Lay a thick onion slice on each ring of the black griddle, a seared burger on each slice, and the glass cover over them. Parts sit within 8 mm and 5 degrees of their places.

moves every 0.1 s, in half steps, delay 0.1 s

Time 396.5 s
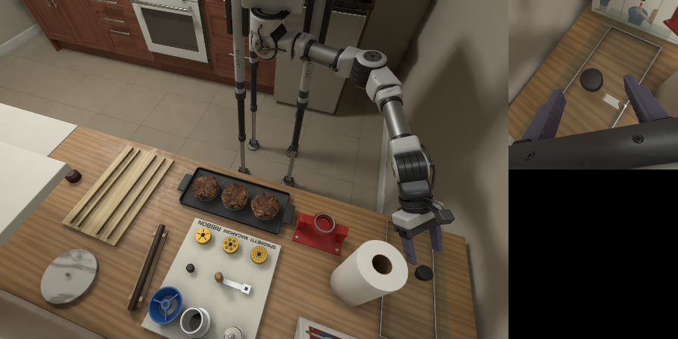C556 R607661294529570435409500459072e587618424

hold
hold
hold
hold
R511512485
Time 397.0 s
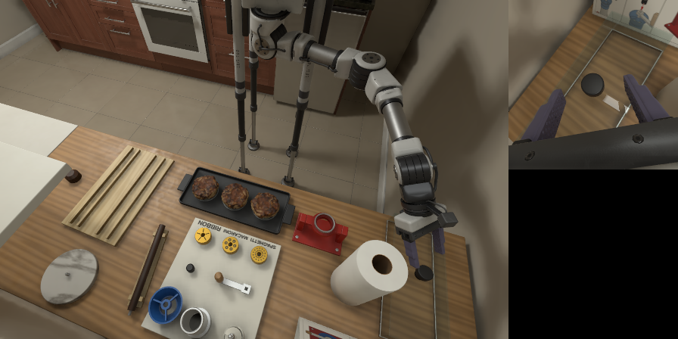C556 R608661294529570435409500459072e586618422

R522528472
R522550470
R516560477500498498500
R511556485
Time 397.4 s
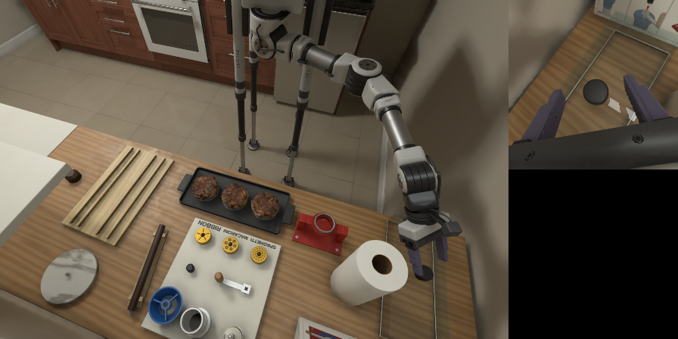C556 R611666289529570435409500459072e583622417

R505542490
R504524496
hold
hold
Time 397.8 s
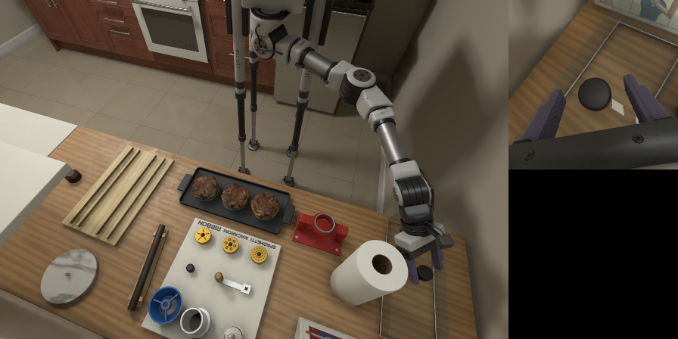C556 R612675287530570435409500458072e580627414

R498500500500500500460
R498500500500500500460
R500500500500500500460
hold
